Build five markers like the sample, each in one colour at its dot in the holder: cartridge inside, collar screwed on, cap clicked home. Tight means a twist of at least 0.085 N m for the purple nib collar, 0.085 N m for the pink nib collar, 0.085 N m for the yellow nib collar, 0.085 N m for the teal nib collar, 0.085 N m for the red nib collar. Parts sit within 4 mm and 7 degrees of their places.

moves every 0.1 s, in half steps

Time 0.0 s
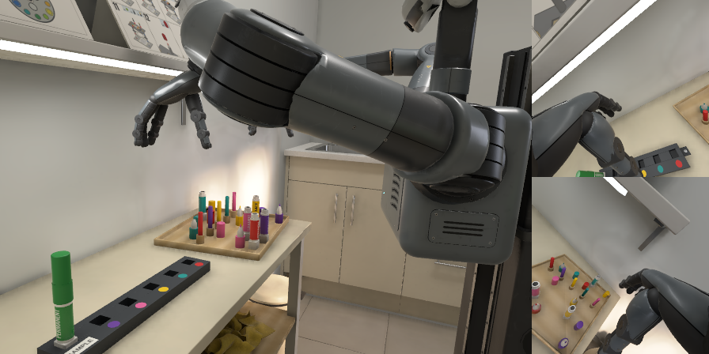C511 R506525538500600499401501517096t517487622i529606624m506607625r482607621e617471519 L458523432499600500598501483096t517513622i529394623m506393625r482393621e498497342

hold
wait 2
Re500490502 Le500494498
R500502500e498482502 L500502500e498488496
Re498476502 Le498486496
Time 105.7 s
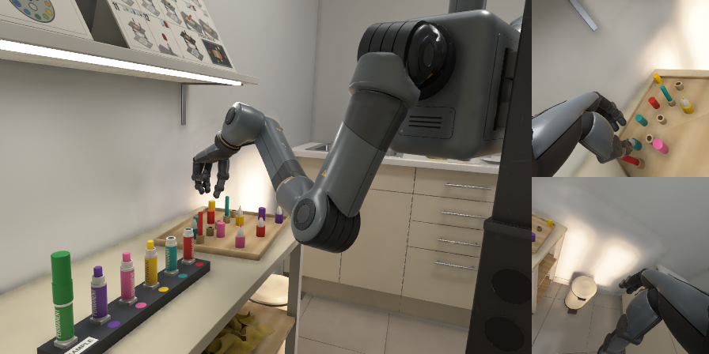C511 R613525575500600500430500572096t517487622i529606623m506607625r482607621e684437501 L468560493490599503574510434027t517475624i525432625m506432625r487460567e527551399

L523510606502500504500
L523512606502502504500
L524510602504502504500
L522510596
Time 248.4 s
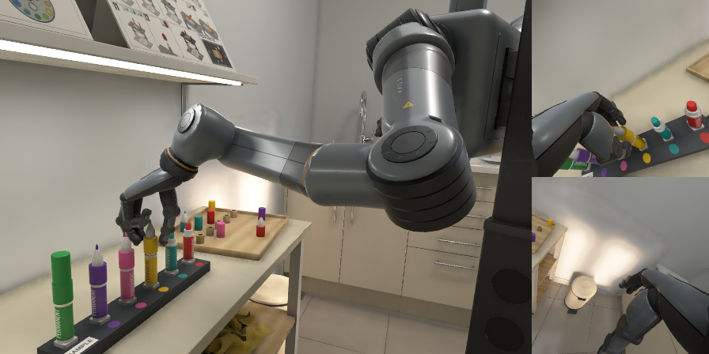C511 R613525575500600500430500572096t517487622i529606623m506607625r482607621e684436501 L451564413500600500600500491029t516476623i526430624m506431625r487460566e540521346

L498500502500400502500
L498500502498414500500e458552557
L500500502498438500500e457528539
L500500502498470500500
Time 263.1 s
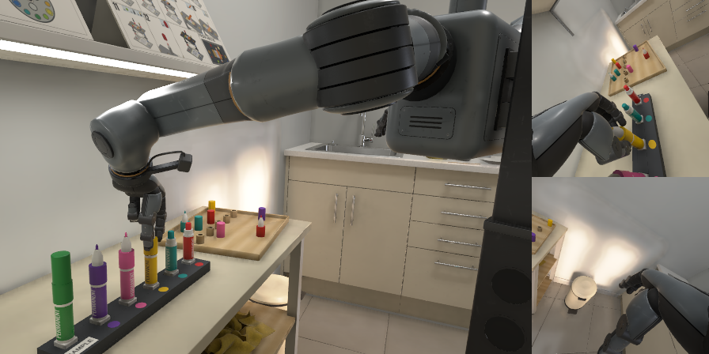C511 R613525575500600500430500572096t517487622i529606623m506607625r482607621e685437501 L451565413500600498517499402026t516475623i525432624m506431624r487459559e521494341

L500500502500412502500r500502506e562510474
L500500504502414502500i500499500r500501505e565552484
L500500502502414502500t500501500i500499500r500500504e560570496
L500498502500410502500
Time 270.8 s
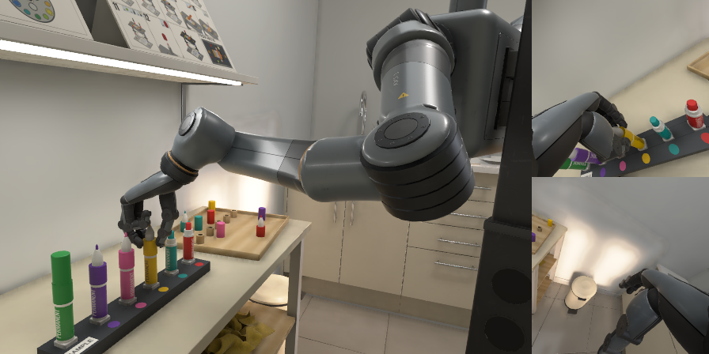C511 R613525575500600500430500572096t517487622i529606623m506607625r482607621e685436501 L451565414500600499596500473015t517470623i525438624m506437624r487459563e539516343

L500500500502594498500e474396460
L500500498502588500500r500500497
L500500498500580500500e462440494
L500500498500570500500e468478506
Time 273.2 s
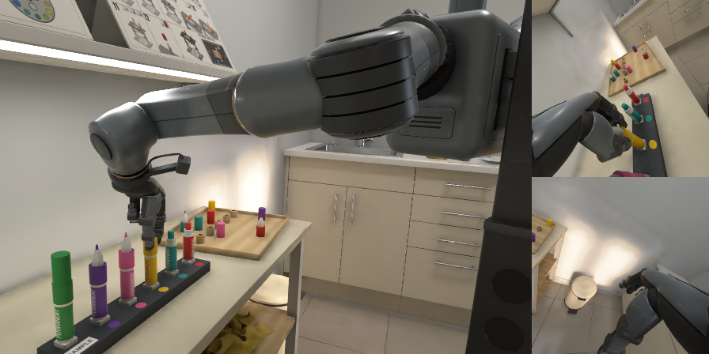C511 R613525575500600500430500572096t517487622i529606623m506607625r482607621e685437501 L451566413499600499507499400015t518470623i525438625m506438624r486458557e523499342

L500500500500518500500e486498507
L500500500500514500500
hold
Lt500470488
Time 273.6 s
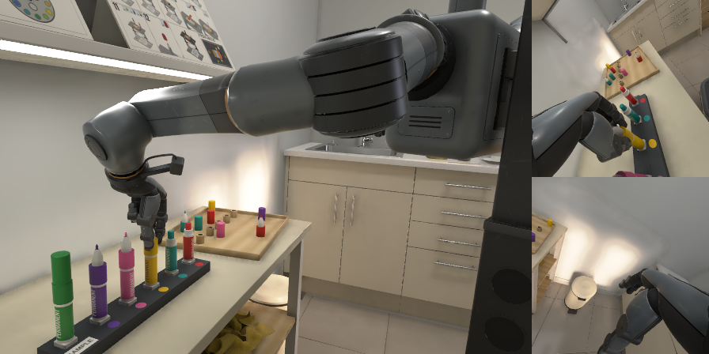C511 R613525575500600500430500572096t517487622i529606623m506607625r482607621e685437501 L451566413499600500498500400015t518470623i525438625m506438624r486458557e521499343

hold
L500500500500502500500
L500500500500512500500
L500500500500518500500
L500500500500512500500
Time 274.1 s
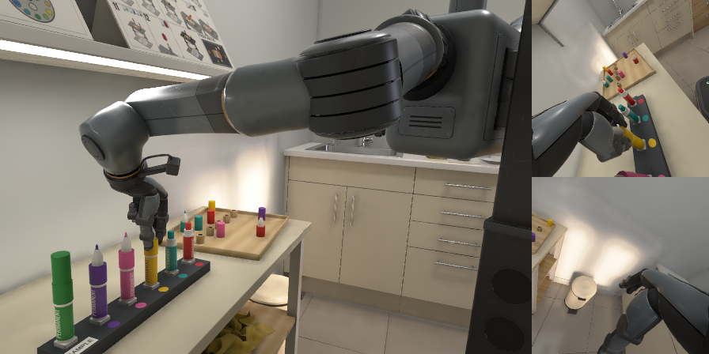C511 R613525575500600500430500572096t517487622i529606623m506607625r482607621e685437501 L451566413499600500492500400015t518470623i525438625m506438624r486458557e520500344

L500500500500506500500
Lt499470488
hold
L500500500500502500500
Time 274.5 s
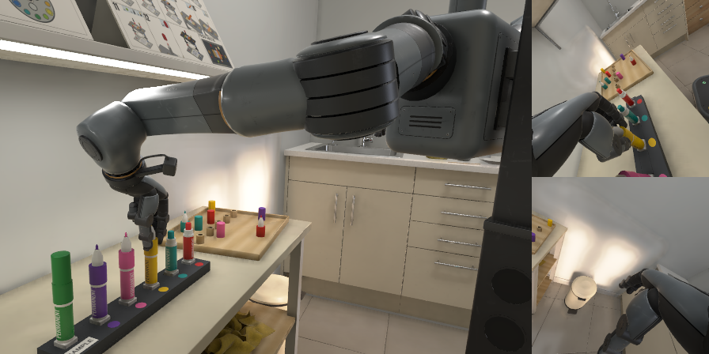C511 R613525575500600500430500572096t517487622i529606623m506607625r482607621e685437501 L451566413499600500489500401015t517470623i525438625m506438624r486458557e519500344

L500500500500510500500
L500500500500518500500
L500500500500514500500
hold
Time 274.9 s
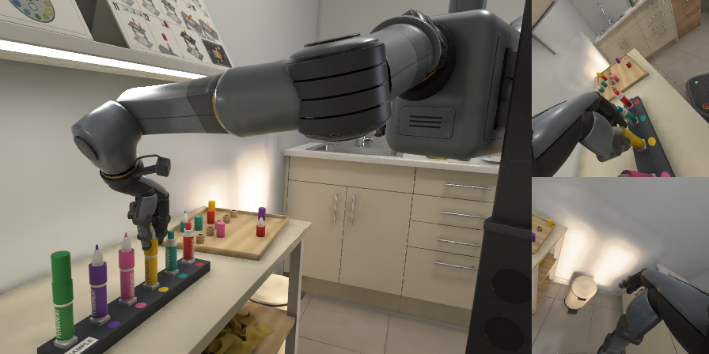C511 R613525575500600500430500572096t517487622i529606623m506607625r482607621e685437501 L451566413499600500481500402015t517470623i525438625m506438624r486458557e518500345

L500498500
hold
L500500500498502500500
L500500500498512500500
L500498500500518500500
L500498500500514500500
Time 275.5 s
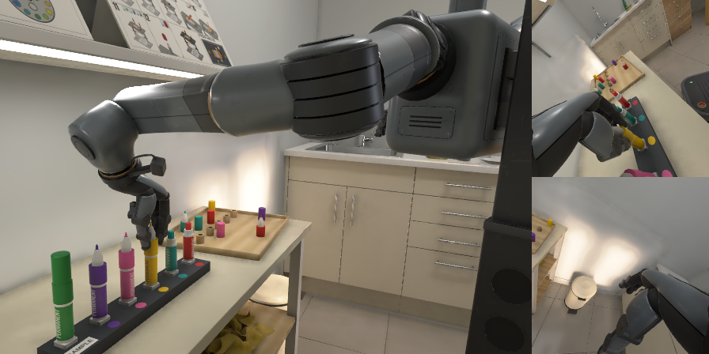C511 R613525575500600500430500572096t517487622i529606623m506607625r482607621e685437501 L451566413499600500475500403015t517470623i525438625m506439624r486458557e516500346

hold
hold
L502500500t499477492i499513496m500510496
Lt499492498i500505499m500503499
Lt500501500i500499500m500499500
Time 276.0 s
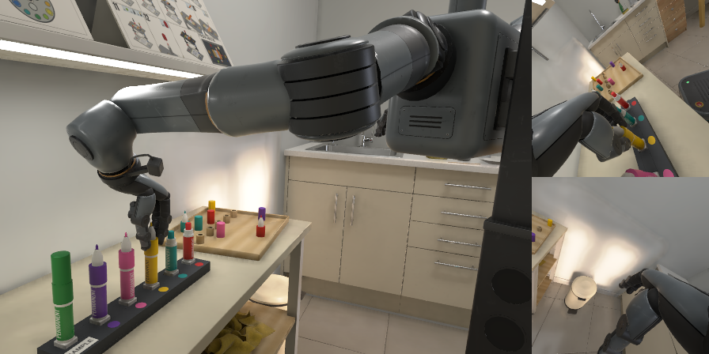C511 R613525575500600500430500572096t517487622i529606623m506607625r482607621e685437501 L451566413499600500473499404016t517470623i525437625m506439624r486458557e516500346

L500500500t500501500i500499500
L500498500t500501500i500498500m500498500
L500498500500500500500t500501500i500498500m500497500
L500496500500490500500t499505500i501494500m500494500r500501501
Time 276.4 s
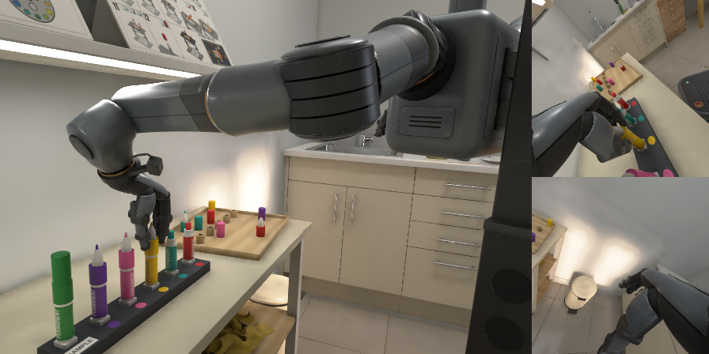C511 R613525575500600500430500572096t517487622i529606623m506607625r482607621e685437501 L451565413499600500473499404021t517473623i525434625m506435624r486458557e516500346

L500494500500478500500t499506499m500493500r500501505e513490489
L502488500500464500500t500504500r500502506
L500480500500450500500m500498500r500501506
L500474498500436500500r500501505
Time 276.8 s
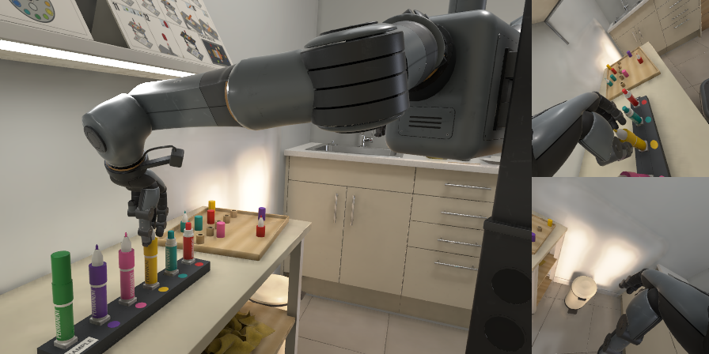C511 R613525575500600500430500572096t517487622i529606623m506607625r482607621e685437501 L451562413499600499505499400032t517478623i526429625m506429624r487460564e521498343

L500470500500432500500
L502454502500456500500r500500502
L504444506
L509456523e506514500
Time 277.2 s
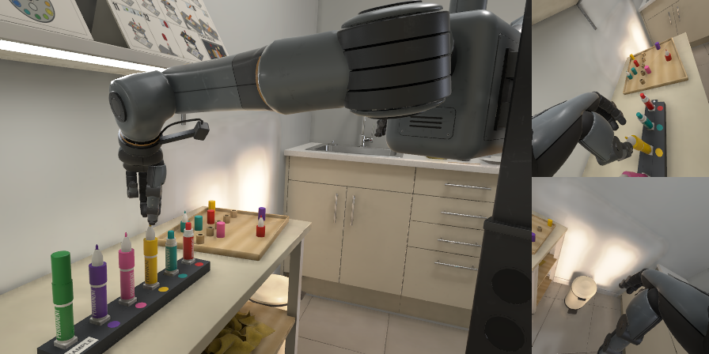C511 R613525575500600500430500572096t517487622i529606623m506607625r482607621e685437501 L451553414499600499531499405032t517478623i526429625m506429624r487460566e528494338

L515476543500502500500
L520494567500506500500
L526508588500510500500
L526518600500512500500
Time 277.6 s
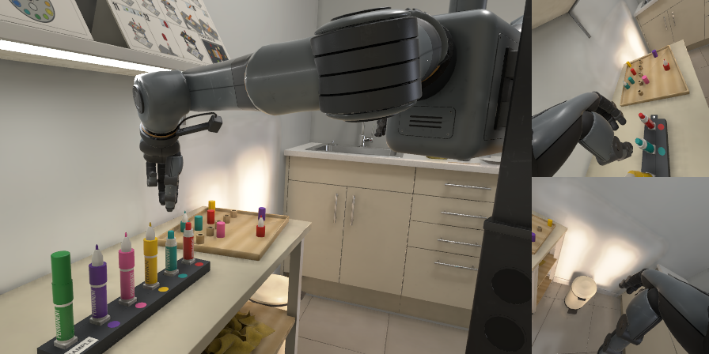C511 R613525575500600500430500572096t517487622i529606623m506607625r482607621e685436501 L457552431500600499526499403032t517478623i526429625m506429624r487460566e523495341

L521524606502512500500
L517526609502512500500
L511526607502514500500
L503526602502514502500e430516564
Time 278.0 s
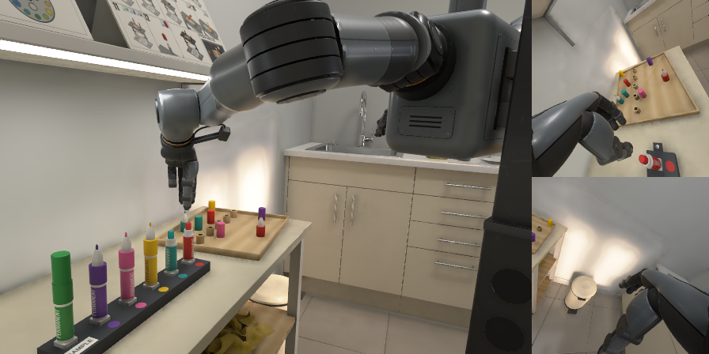C511 R613525575500600500430500572096t517487622i529606623m506607625r482607621e685436501 L460557454500600499516499401032t517478623i526429625m506429624r487460566e506492351

L496526600502514502500e446560567
L491526606502514500500e451582579
L487528607502514500500
L479528607502514500500
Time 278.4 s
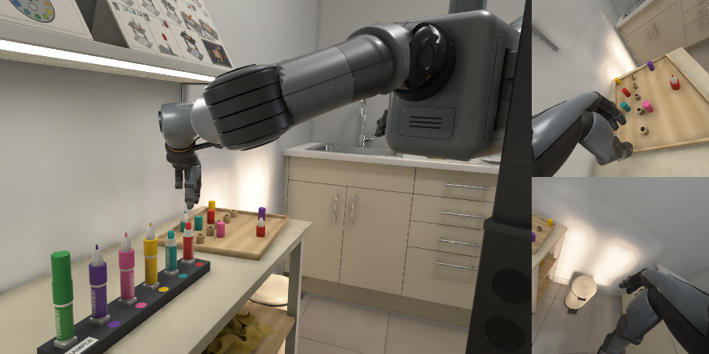C511 R613525575500600500430500572096t517487622i529606623m506607625r482607621e684437501 L458563476500600499506499400032t517478623i526429625m506429624r487460566e495506369

L475526607502514500500
L471526604502512502500
L470526596502510502500
L471520576500508500500
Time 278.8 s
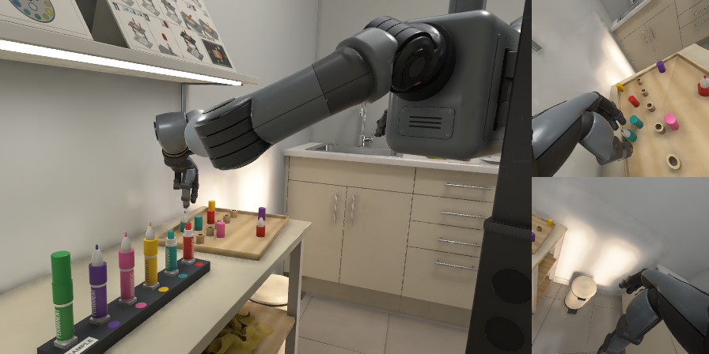C511 R613525575500600500430500572096t517487622i529606623m506607625r482607621e685437501 L451569498500600500497500400032t517478623i526429625m506429624r487460566e488516392

L476514555
L488508529502502502500
L497504510
hold
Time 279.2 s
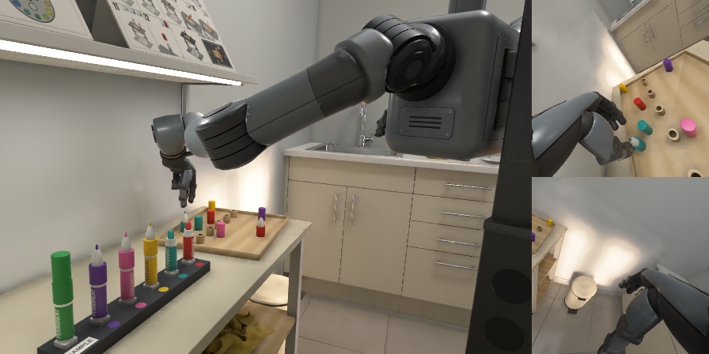C511 R613525575500600500430500572096t517487622i529606623m506607625r482607621e685437501 L449570503499600500496500400032t517478623i526429625m506429624r487460566e487517401

hold
hold
L500500500
hold
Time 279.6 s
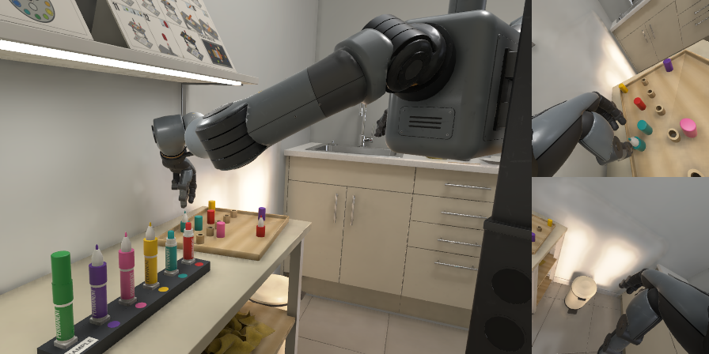C511 R613525575500600500430500572096t517487622i529606623m506607625r482607621e685437501 L449570503499600500496500400032t517478623i526429625m506429624r487460566e487517401

L498500498
hold
hold
hold
L500516500
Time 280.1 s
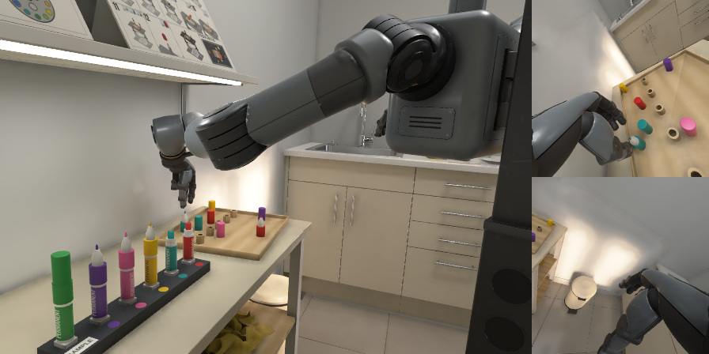C511 R613525575500600500430500572096t517487622i529606623m506607625r482607621e685437501 L448570503499600500496500400032t517478623i526429625m506429624r487460566e487517400

L500534500
L500550500
L500558500
L500550500
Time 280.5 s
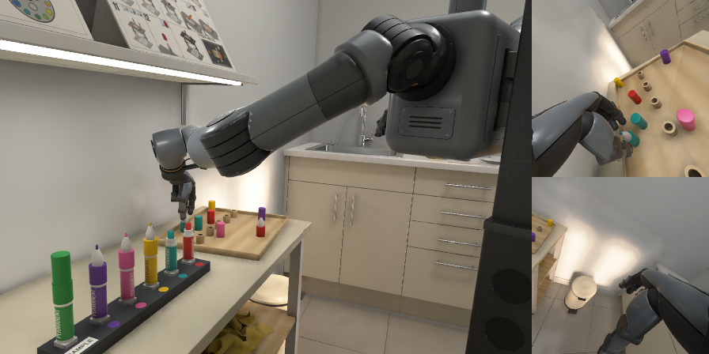C511 R613525575500600500430500572096t517487622i529606623m506607625r482607621e685437501 L448580503499600500496500400032t517478623i526429625m506429624r487460566e489521402

L500536500
L502520500
hold
hold
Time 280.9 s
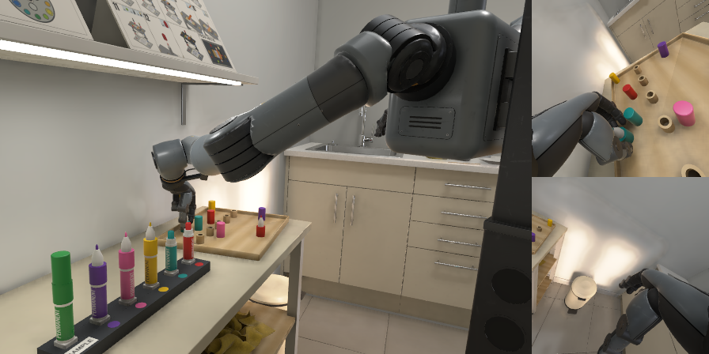C511 R613525575500600500430500572096t517487622i529606623m506607625r482607621e685437501 L448585503499600500496500400032t517478623i526429625m506429624r487460566e490523404

hold
L498500498t500497500i500505499m500502500
Lt500495500i499507499m500504500
L498500498
Lt500496500i500504500m500504500
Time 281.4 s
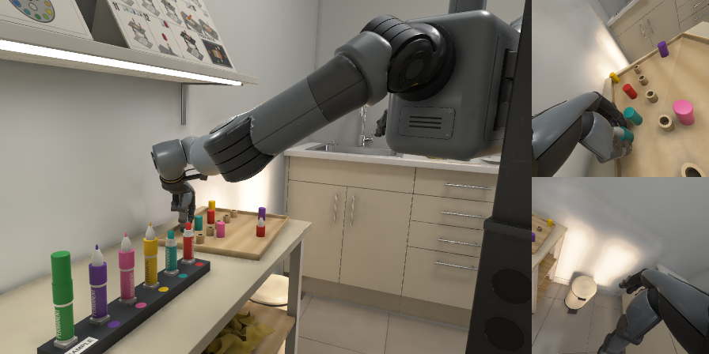C511 R613525575500600500430500572096t517487622i529606623m506607625r482607621e685437501 L448585503499600500496500400023t517474623i525435624m506433624r487460566e490523403

Lt500496500m500504500
Lt500501500i500499500m500504500
Lt500496499i500502500m500500499
L500498500t501491498i500505499m500501499r500500497
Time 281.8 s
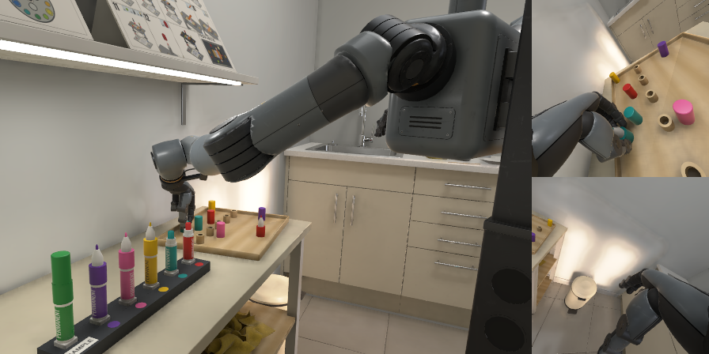C511 R613525575500600500430500572096t517487622i529606623m506607625r482607621e685437501 L448585503499600500496500400020t517473624i525436625m506436624r487460566e490522403

L500482500t500492498i500504499
L500462498t501492498i500504498m500503499r500500497
L503442492500496500500t501491498i500505498m500504499r500500497
L503432482500490500500i500506498r500500497
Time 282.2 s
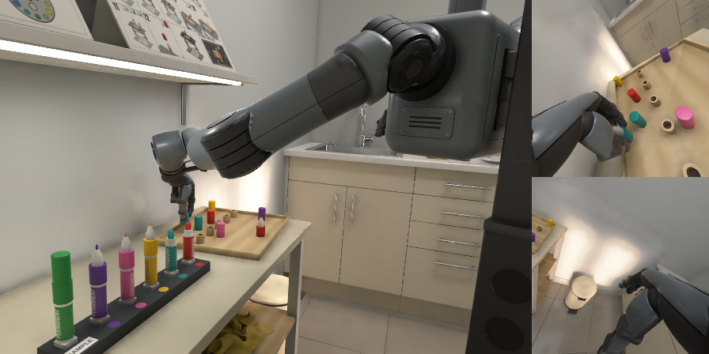C511 R613525575500600500430500572096t517487622i529606623m506607625r482607621e685437501 L448580502499600500497500400018t517470623i525436624m506435624r487460563e489520401

L503434456500476500500t501490497r500500497
L506442432500460500500t501488496i499507498m500505498r500500497
L511452415500442500500t501487496i499508498m500506498
L512462407500430498500t501486496i499509498r500499498
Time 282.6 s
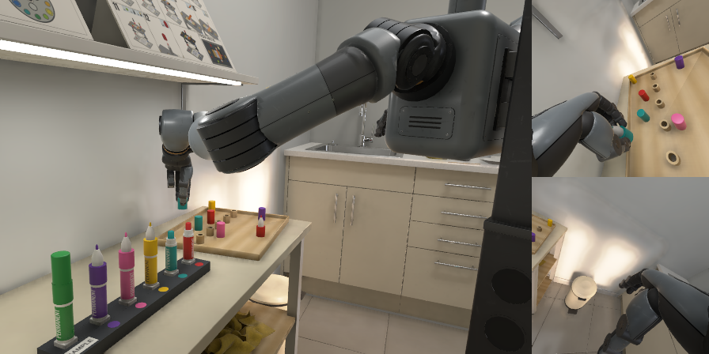C511 R613525575500600500430500572096t517487622i529606623m506607625r482607621e685437501 L450565489498600500526500403017t517469623i525436624m506436624r487460559e491516383

L512470411500424498500t502485496i499510498m500507498r500499498
L509476416500422500500i499510497
L509480420500422500500
L509482422498422500500m500507497r500498499
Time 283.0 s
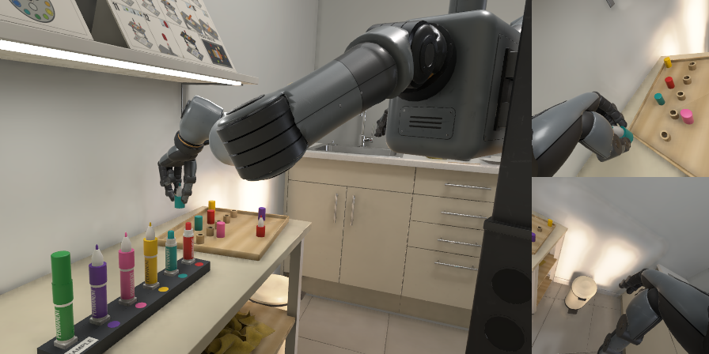C511 R613525575500600500430500572096t517487622i529606623m506607625r482607621e685437501 L452559470499600501575501433016t517470623i525437624m506437624r487459557e500515367

L507482422498422500500
L507480420498422500500
L509480418498422500500
L509480414498422500500
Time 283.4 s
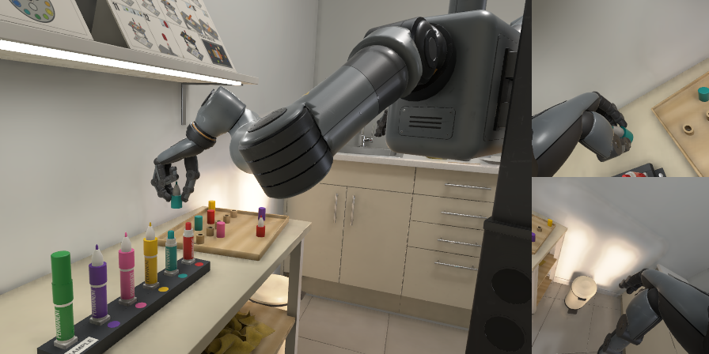C511 R613525575500600500430500572096t517487622i529606623m506607625r482607621e685437501 L454555455499600501598501478016t517470623i525437624m506437624r486457556e507519363

L510484408498422498500
L510492404498426498500
L509508414496442498500
L506524432496460500500
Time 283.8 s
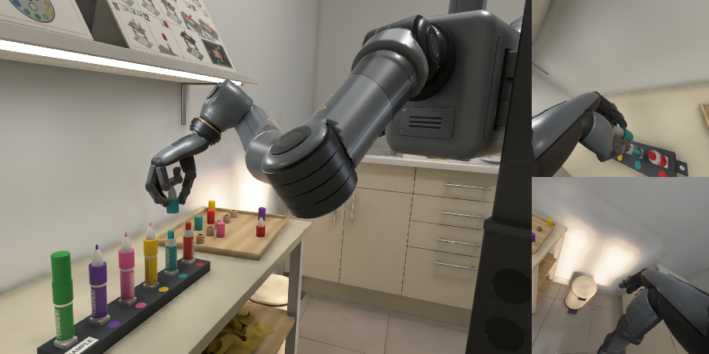C511 R613525575500600500430500572096t517487622i529606623m506607625r482607621e685437501 L456552434499600501593500537016t517470623i525437624m506437624r486457556e515524360

L503530458498478500500
L501528482498490498500t501487496i499507498m500504498
L502518496t501489497m500504499
L500506500498500500500t501490497i500506498m500503499
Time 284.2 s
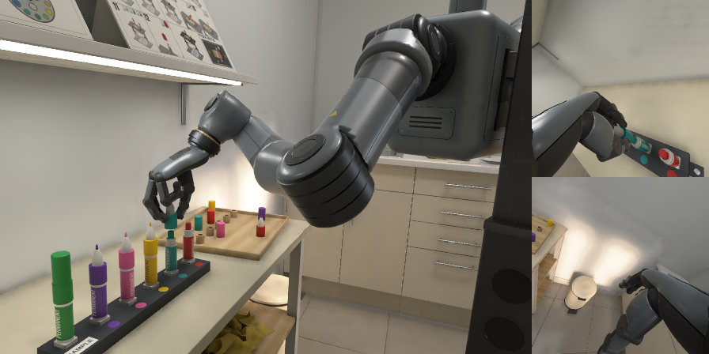C511 R613525575500600500430500572096t517487622i529606623m506607625r482607621e685437501 L456557428500600500588500547016t517470623i525437624m506437624r486457556e518525359

Lm500504499
hold
hold
Le513522511
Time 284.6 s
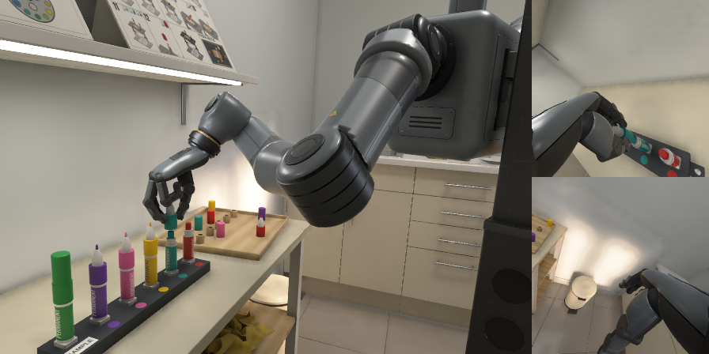C511 R613525575500600500430500572096t517487622i529606623m506607625r482607621e685437501 L456558428500600500589501546017t517470623i525437624m506437624r486457556e518525359

Le530548528
Le538558538
Le537558542
Le539554547
